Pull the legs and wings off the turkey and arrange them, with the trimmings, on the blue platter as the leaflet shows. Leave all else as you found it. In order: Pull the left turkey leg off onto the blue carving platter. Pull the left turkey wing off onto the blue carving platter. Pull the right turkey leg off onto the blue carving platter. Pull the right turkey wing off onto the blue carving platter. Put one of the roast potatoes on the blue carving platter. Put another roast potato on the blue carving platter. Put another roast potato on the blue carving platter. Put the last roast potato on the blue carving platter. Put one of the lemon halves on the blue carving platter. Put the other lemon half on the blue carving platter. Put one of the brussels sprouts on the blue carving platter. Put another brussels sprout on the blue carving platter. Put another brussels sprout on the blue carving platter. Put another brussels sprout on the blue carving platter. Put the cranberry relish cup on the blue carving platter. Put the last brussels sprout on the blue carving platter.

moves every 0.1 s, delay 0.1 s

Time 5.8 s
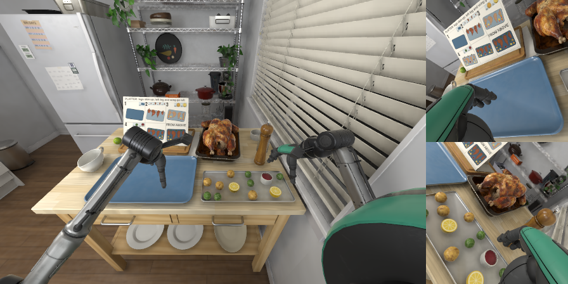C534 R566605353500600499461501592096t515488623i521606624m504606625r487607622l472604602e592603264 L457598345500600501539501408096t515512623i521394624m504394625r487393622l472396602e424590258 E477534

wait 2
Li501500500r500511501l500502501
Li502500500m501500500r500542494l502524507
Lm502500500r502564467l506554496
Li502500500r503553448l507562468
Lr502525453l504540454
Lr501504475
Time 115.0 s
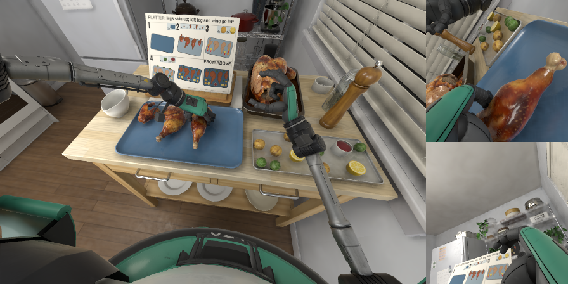C553 R536571351419505558533422553065t515507624i524587626m506587625r490540566l479539559e578605230 L490615360510596525401507513043t515484623i523430625m505420625r490457556l478458551e410529303 E509550

hold
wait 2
L500499500t500480497i499512497m500514496
Lt499500500i500501500m500501500
Lt500501500i500499500m500499500
L500499499t500501500i500499500m500499500
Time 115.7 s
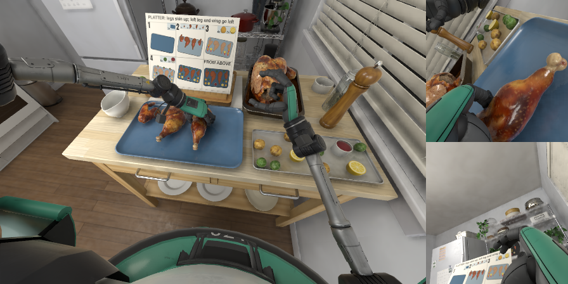C553 R536571351419505558533422553065t515507624i524587626m506587625r490540566l479539559e578605231 L490617360509596525401506513048t515487623i523428625m505419626r490457556l478458551e411529303 E509550

Li500499500m500499500
Lt500499500i500499500m500498500
Lt500506501i500487500m500492500r500502503l501501503
Lt500513501i500479499m501485499r500502504
Lt500516500i499476498m501483498r500502508l501502506
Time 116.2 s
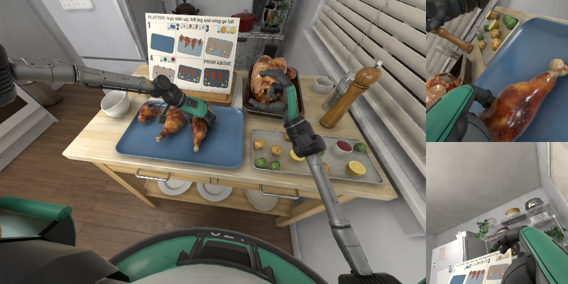C553 R536571351419505558533422553065t515507624i524587626m506587625r490540566l479539559e578605231 L490617360509596525401506513056t515490623i524423625m505415626r490457556l478459551e411529303 E509550

Lt500510500i500489499m501491499r500500505l500501504
Lt500503500i500499500m500501500r500500502
Lt500497500i501504501m500505501r500500502l500500502
L498497496r500501503
L496492490t500497500l501500502
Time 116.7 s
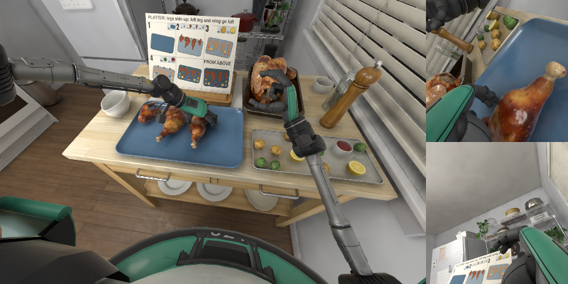C553 R536571351419505558533422553065t515507624i524587626m506587625r490540566l479539559e578605231 L490617360509596525401506513084t515503624i524405625m506404625r490459563l478460557e411529303 E509550

L494487485m500501500e486491490
L493485482e482493488
L494480483l500501501e481495486
L495475486e481497485
L497463492e485491486
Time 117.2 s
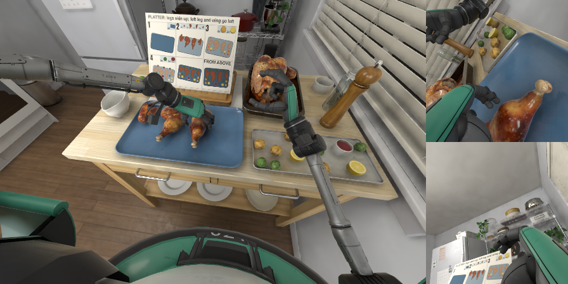C553 R536571351419505558533422553065t515507624i524587626m506587625r490540566l479539559e579605231 L487610353509596525401506513080t515500624i524406625m506406625r490460566l479461559e404526298 E509550

L499453496e490485488
L501444500
L501444500
L500451500
L500464500
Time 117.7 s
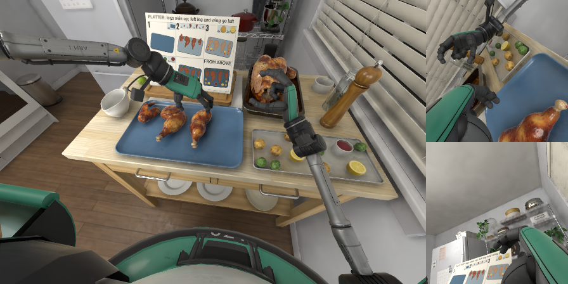C553 R536571351419505558533422553065t515507624i524587626m506587625r490540566l479539559e579605231 L486583351509596525401506513079t515500624i524406625m506406625r490460566l478461560e398517290 E509550

L500479500
L500491500
hold
L500500500
hold
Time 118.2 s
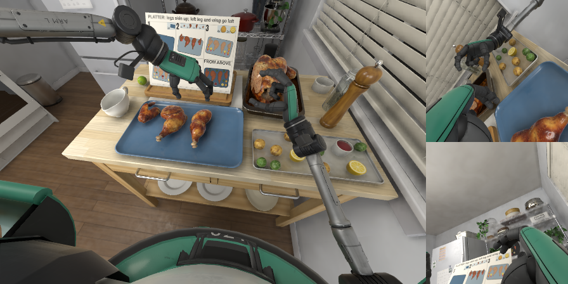C553 R536571351419505558533422553065t515507624i524587626m506587625r490540566l479539559e579605231 L486576351509596525401506513079t515500624i524406625m506406625r490460566l478461560e397515289 E509550

B502498500
B508491501
B517480502
B526470502
L507501504 B533463502
B537460502
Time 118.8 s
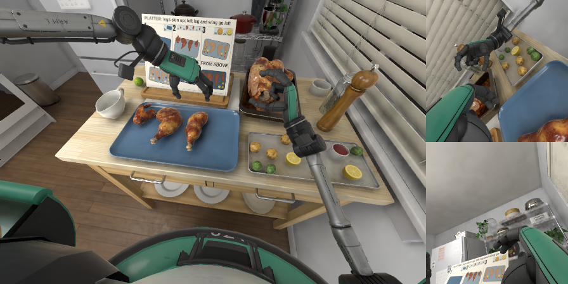C553 R536570351419505558533421552065t515507624i524587626m506587625r490540566l479539559e580605232 L487575351510596525401506513079t515500624i524406625m506406625r490460566l478461560e399515291 E509550

B537459503
B535461503
B530467502
B522475501
B513485501
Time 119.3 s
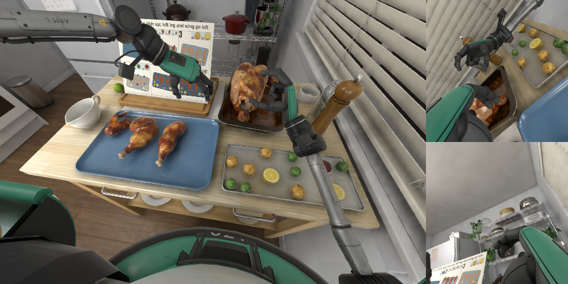C553 R536571350419505558533422553065t515507624i524587626m506587625r490540566l479539559e578605230 L486576351509597525401506513079t515500624i524406625m506406625r490460566l478461560e397515289 E509550

hold
hold
hold
hold
hold
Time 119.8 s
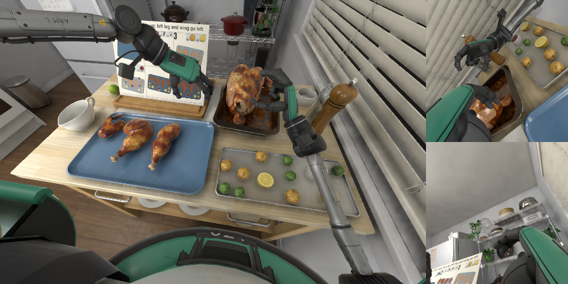C553 R536570351419505558533421552065t515507624i524587626m506587625r490540566l479539559e579605231 L486575351509596525401506513079t515500624i524406625m506406625r490460566l478461560e398515290 E509550

hold
hold
hold
R499496500499503498500t500502500i500499500m500498500 L502493501499497499500t500496500i500503500m500502500
R501493501498507497500t500504500 L508486506498493498500t500490500i500509500m500508500
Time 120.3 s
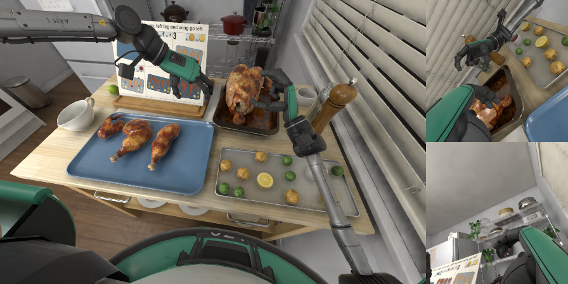C553 R536571351419505558533422553065t515507624i524587626m506587625r490540566l479539559e579605231 L486576351509596525401506513079t515500624i524406625m506406625r490460566l478461560e397515290 E509550

R505491505497511496500t500517499i499493500m500492499r500500498l500501499 L520481516498490498500t500486500i500513500m500512500
R508493509496515494500t500501500i500500499m500499500r499500500l500500501 L531481525497488497500t500487500i500513500m500512500
R513497515495517493500t500513499i500493500m500493500r500500499l500500499 L538484530498489497500t500488500i500513500m500512500
R516504520495517493500t500493500i501501500m500502501r500500501l500500501 L540489532498490497500t500490500i500512500m500512500
R519510526494517494500 L541493533498490497500t500491500i500512500m500512500
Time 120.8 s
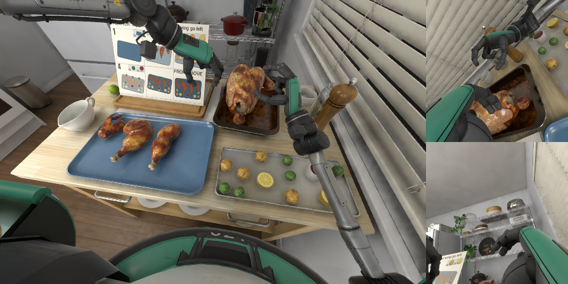C553 R540568355433516573537422550053t515515624i523583625m506582625r490540565l479539559e584603231 L498568360509597522401510496049t515485624i524422625m506420625r490460566l478461560e407510296 E509550

R521515530494518494500 L542495534499490497500t500491500i500512500m500512500
R523519533493518494500i500501500e496498519 L542498534499491497500t500491500i500507500m500511500
R524522534493518495500t500499500 L542500533500491497500t500491500i500505500m500505500
R523524535492517496500 L542504533500490496500t500497500i500503500m500504500
R522525536492517496500 L542507533500489496500t500497500
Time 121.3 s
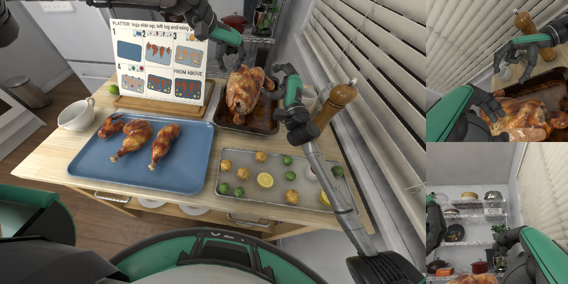C553 R552577371461530587543423547058t515510624i524583625m506583626r490540566l479539560e584602240 L519566376511598519403515479019t515471624i524437625m506437625r490460566l478461560e431510307 E509550

R520525536492518496500 L539512532499488496500t500498499m500503499
R517525535492518496500 L535516528499488496500t501490497i499505498m500506497r500500498l501499498
R513522531491517497500e481493531 L523517519500489496500t499500500i499501500m500501500r500500501l501500500
R508518527492516498500e490488531 L511514510501492497500t500495499i499503499m500502499r500500499l501500499
R504512519494513499500e495488525 L502508503501495498500t501491498i499505499m500504499r500500497l500500498
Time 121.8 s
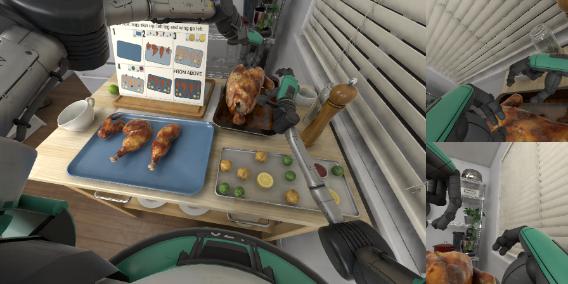C553 R562590389490545589552426543058t515510624i524583625m506583626r490540566l479539560e574600254 L538572390514597519410520461007t516464623i523441624m506442624r490460565l479461558e454519311 E509550

R501506511496509499500e496491517 L500503500t500502501i500498501m500497501r500500501l500500501
R500502505497505499500 Li501496501r500500501
Lm500495502l500500502
hold
hold
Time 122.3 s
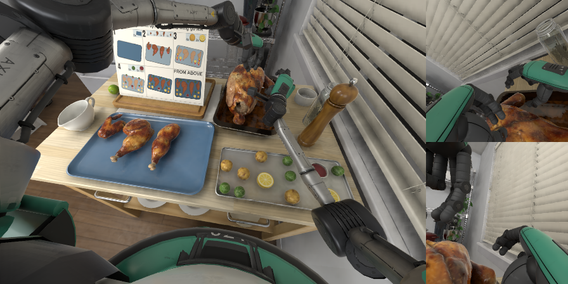C553 R564594395504551586557428540058t515510624i524583625m506583626r490540566l479539560e572596262 L539574391515597520413522457012t515466624i524439625m506439625r490460566l479461560e455519311 E509550

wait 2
L500500501
R500500500
L501500500
R500500500
hold
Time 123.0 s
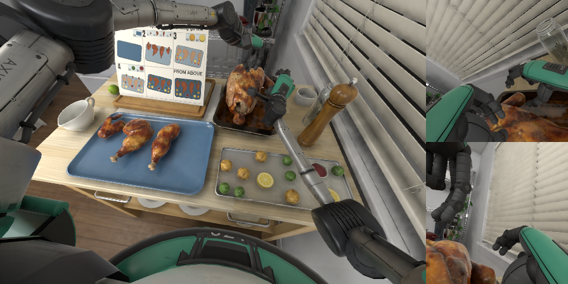C553 R564594395504551586557428540058t515510624i524583625m506583626r490540566l479539560e572596262 L539574392515597520413522457014t515467624i524438625m506439625r490460566l478461559e455520311 E509550

hold
R500505506e504495506
R501510512e506491512
R502512515e502490514
R502512515 L500501501
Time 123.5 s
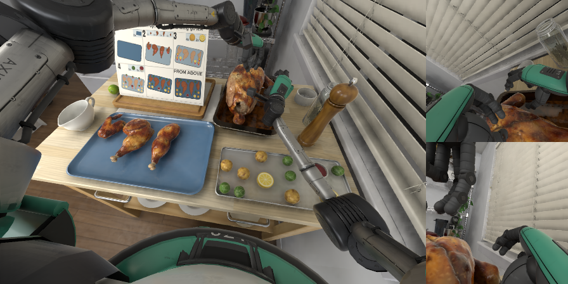C553 R565597398504551586557428540058t515510624i524583625m506583626r490540566l479539560e573594265 L539574392515597520413522457014t515467624i524438625m506439625r490460566l478461559e455520311 E509550

R501510514 L502506502
R500508513t500503500i500497500m500497500 L504513502
R500507511t500506500i500495500m500495500 L505516503
R500506510m500495500 L504516504
R500503506t500505500i500495500m500495500 L503513502
